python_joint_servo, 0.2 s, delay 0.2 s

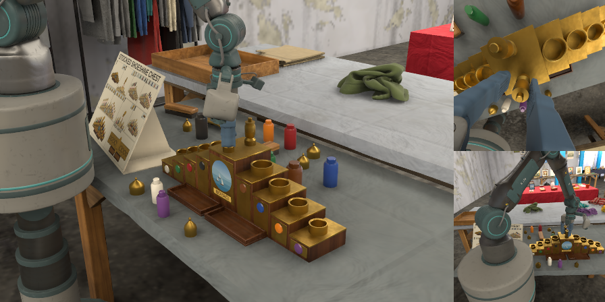R joints 42 42 107 1 31 164, 428 -353 901, 0 1 -100, -44 -90 -1, 36. Torso joints 252. Base. Camera -52 -1373 1340, 39 84 -38, 90 -43 -3
arm.servo_j([0.727, 0.737, 1.862, 0.010, 0.545, 2.864])
arm.gripper.move(0.036)
torso.move(0.252)
base.move(0.000, 0.000, 0.000)

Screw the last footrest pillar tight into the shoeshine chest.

arm.servo_j([0.719, 0.743, 1.834, -0.008, 0.563, 2.240])
